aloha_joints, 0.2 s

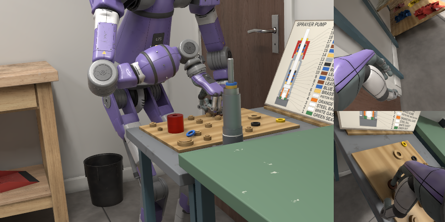R joints 47 30 -64 127 8 -91 59, 347 -27 782, -13 -2 -99, 97 19 -13, 21, tips 17 21 107, 17 72 107, 6 43 74, -10 40 66. L joints 17 30 -59 47 -91 -26 151, 197 276 435, 0 0 -100, -100 1 0, 34, tips 15 -22 124, 21 -72 125, 4 -71 126, -12 -72 122. Torso joints 430. Base. Camera 1365 -990 1121, -78 59 -22, 62 78 -7
[0.300, 0.522, -1.030, 0.826, -1.594, -0.449, 2.642, 0.36, 0.015, -0.022, 0.124, 0.021, -0.072, 0.125, 0.004, -0.071, 0.126, -0.012, -0.072, 0.122, 0.826, 0.522, -1.121, 2.212, 0.131, -1.593, 1.028, 0.22, 0.017, 0.021, 0.107, 0.017, 0.072, 0.107, 0.006, 0.043, 0.074, -0.010, 0.040, 0.066, 0.430, 0.000, 0.000, 0.000]

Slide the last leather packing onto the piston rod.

[0.300, 0.522, -1.029, 0.827, -1.594, -0.449, 2.641, 0.36, 0.015, -0.022, 0.125, 0.021, -0.071, 0.125, 0.004, -0.072, 0.126, -0.012, -0.073, 0.122, 0.822, 0.527, -1.088, 2.248, 0.144, -1.608, 1.051, 0.22, 0.017, 0.021, 0.107, 0.017, 0.073, 0.109, 0.006, 0.043, 0.074, -0.010, 0.040, 0.065, 0.430, 0.000, 0.000, 0.000]
